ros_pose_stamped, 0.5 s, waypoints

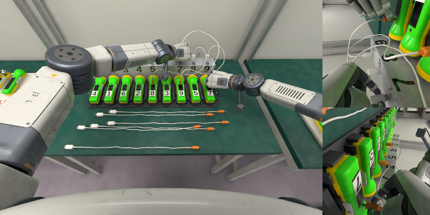R 657 -241 78, 81 4 -58, -2 100 4, 1, tips 15 35 124, 16 57 126, 7 45 62, -10 43 56, -22 42 51. L 769 -98 134, 78 -1 -63, -3 100 -5, 5, tips 14 -33 124, 15 -60 126, 6 -45 63, -10 -43 56, -22 -42 51. Base. Head 0 55. Camera 120 1 605, 57 0 -82, 0 -100 0
right_pose: {position: {x: 0.6572, y: -0.2414, z: 0.0780}, orientation: {x: 0.002, y: 0.890, z: 0.022, w: 0.456}}
right_gripper: {position: 0.0013}
right_thumb: {thumb_x: 0.0149, thumb_y: 0.0347, thumb_z: 0.1239}
right_index: {index_x: 0.0159, index_y: 0.0573, index_z: 0.1255}
right_middle: {middle_x: 0.0066, middle_y: 0.0448, middle_z: 0.0623}
right_ring: {ring_x: -0.0101, ring_y: 0.0433, ring_z: 0.0560}
right_little: {little_x: -0.0219, little_y: 0.0416, little_z: 0.0510}
left_pose: {position: {x: 0.7692, y: -0.0978, z: 0.1337}, orientation: {x: -0.024, y: 0.901, z: -0.014, w: 0.432}}
left_gripper: {position: 0.0048}
left_thumb: {thumb_x: 0.0144, thumb_y: -0.0330, thumb_z: 0.1242}
left_index: {index_x: 0.0154, index_y: -0.0604, index_z: 0.1258}
left_middle: {middle_x: 0.0065, middle_y: -0.0453, middle_z: 0.0626}
left_ring: {ring_x: -0.0101, ring_y: -0.0427, ring_z: 0.0560}
left_little: {little_x: -0.0218, little_y: -0.0418, little_z: 0.0509}
base: {forward: 0.0000, left: 0.0000, turn_left: 0.000}
head: {pan: 0.001, tilt: 0.961}

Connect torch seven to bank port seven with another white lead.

right_pose: {position: {x: 0.6581, y: -0.2427, z: 0.0745}, orientation: {x: 0.005, y: 0.891, z: 0.026, w: 0.453}}
right_gripper: {position: 0.0000}
right_thumb: {thumb_x: 0.0170, thumb_y: 0.0491, thumb_z: 0.1193}
right_index: {index_x: 0.0184, index_y: 0.0427, index_z: 0.1197}
right_middle: {middle_x: 0.0066, middle_y: 0.0448, middle_z: 0.0633}
right_ring: {ring_x: -0.0102, ring_y: 0.0435, ring_z: 0.0558}
right_little: {little_x: -0.0215, little_y: 0.0416, little_z: 0.0510}
left_pose: {position: {x: 0.7683, y: -0.0980, z: 0.1290}, orientation: {x: -0.023, y: 0.891, z: -0.017, w: 0.453}}
left_gripper: {position: 0.0000}
left_thumb: {thumb_x: 0.0174, thumb_y: -0.0513, thumb_z: 0.1181}
left_index: {index_x: 0.0185, index_y: -0.0424, index_z: 0.1191}
left_middle: {middle_x: 0.0064, middle_y: -0.0454, middle_z: 0.0626}
left_ring: {ring_x: -0.0106, ring_y: -0.0422, ring_z: 0.0567}
left_little: {little_x: -0.0214, little_y: -0.0418, little_z: 0.0508}
base: {forward: 0.0000, left: -0.0002, turn_left: 0.000}
